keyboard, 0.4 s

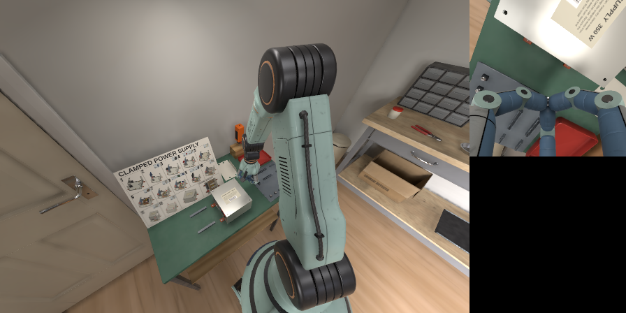R 68 659 458, 0 100 0, -60 0 80, 3, tips 0 -10 132, 9 5 132, -8 5 132. Base. Camera 769, 0 73 68, 100 0 0

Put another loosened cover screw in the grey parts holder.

> d80 f24 s4 e1 x3
